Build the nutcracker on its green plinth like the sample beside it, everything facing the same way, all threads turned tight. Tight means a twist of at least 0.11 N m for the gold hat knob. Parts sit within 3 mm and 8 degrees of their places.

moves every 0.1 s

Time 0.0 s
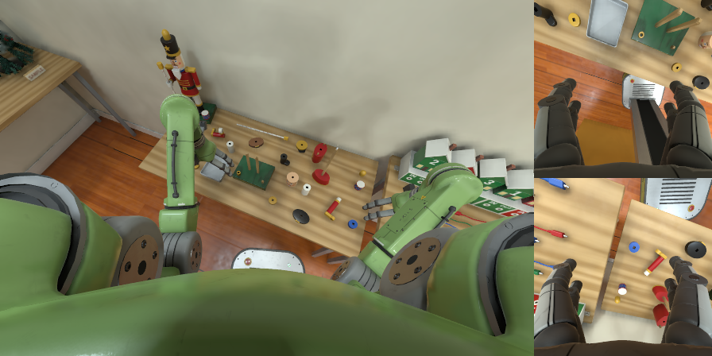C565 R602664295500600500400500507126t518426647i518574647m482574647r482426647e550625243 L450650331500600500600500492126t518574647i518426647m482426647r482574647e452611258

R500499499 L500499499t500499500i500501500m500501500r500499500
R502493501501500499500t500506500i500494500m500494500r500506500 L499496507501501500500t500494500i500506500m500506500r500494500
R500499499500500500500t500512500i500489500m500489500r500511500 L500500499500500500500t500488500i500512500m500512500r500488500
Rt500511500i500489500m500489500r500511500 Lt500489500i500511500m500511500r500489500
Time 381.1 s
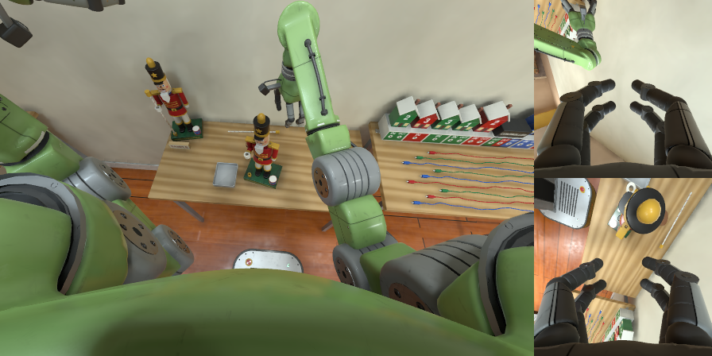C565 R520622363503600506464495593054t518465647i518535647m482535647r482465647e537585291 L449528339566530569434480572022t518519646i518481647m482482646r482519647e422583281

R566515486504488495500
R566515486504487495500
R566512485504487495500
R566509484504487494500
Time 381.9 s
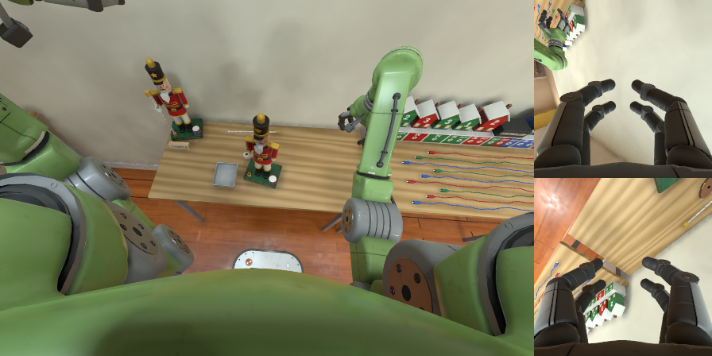C565 R574628351511597522432492573054t518465647i518535647m482535647r482465647e555607274 L449528339566530569434480572022t518519646i518481647m482482646r482519647e421583282

R563495475503489493500e516507482
R559491469503490494500e514508483 Le500499501
R553487462503491494500
R549485456502491494500
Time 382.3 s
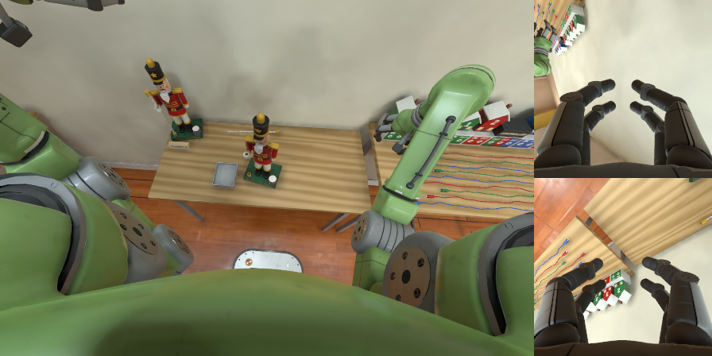C565 R598623338515595528421494562054t518465647i518535647m482535647r482465647e561610267 L449528339566530569434480572022t518519646i518481647m482482646r482519647e421583282

R546486452502492494500
R545487451502493495500
R543490454501494496500
R540493458501495496500
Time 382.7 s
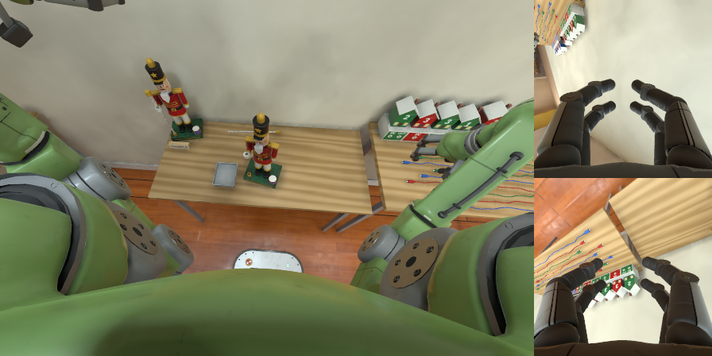C565 R616618320518593533415498553054t518465647i518535647m482535647r482465647e564611258 L449528339566530569433480572022t518519646i518481647m482482646r482519647e421583282

R532497466500496497500
R524498475500497498500
R513498487
R504499495500500499500
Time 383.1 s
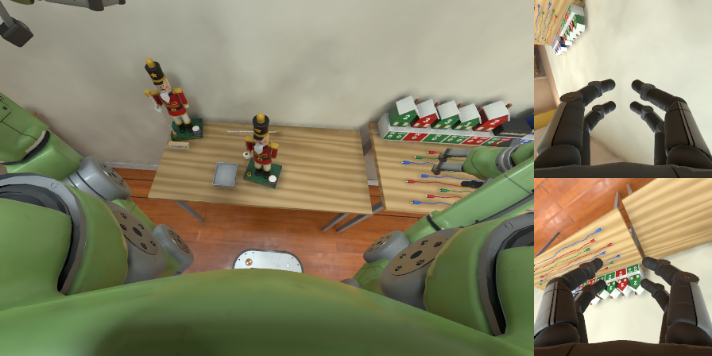C565 R625618311519592534413499550054t518465647i518535647m482535647r482465647e567611255 L449528340566530569434480572022t518519646i518481647m482482646r482519647e421583282

hold
hold
hold
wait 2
R499500499
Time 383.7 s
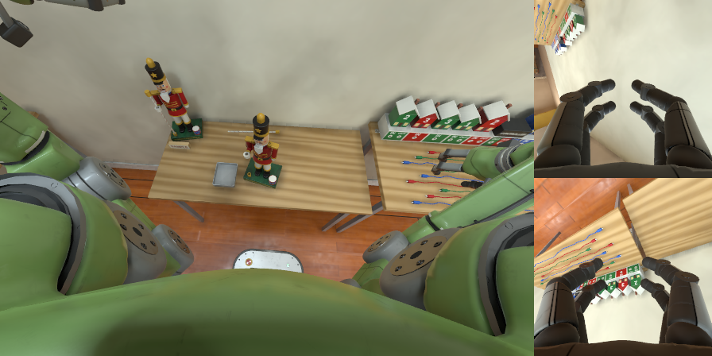C565 R625618311519592534413500550054t518465647i518535647m482535647r482465647e567611255 L449528339566530569433480572022t518519646i518481647m482482646r482519647e421583282

hold
hold
hold
B502502500
B508506500
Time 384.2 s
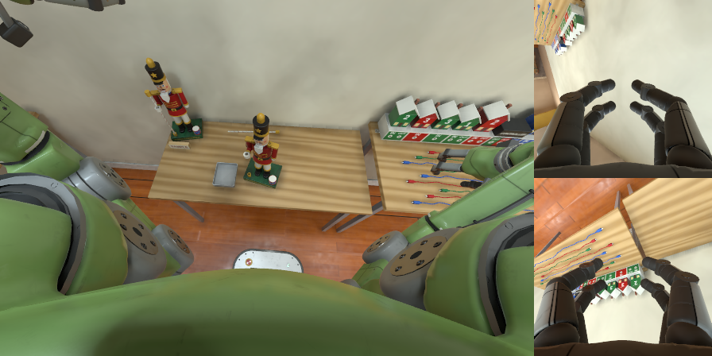C565 R624618311519592534413500550054t518465647i518535647m482535647r482465647e566611255 L449528339566530569433480572022t518519646i518481647m482482646r482519647e421583282

R500500500 B516514500
B525521500
B533528500
B540534500
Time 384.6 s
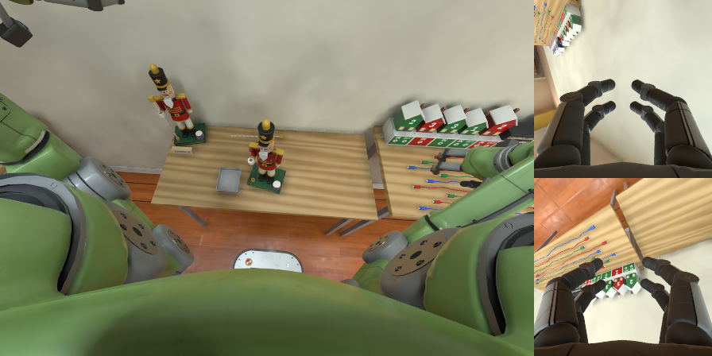C564 R624618312519592534413499550054t518465647i518535647m482535647r482465647e563611260 L448527340566530569433480572022t518519646i518481647m482481646r482519647e418583286

B545539500
B549542500
B551544500
B552545500
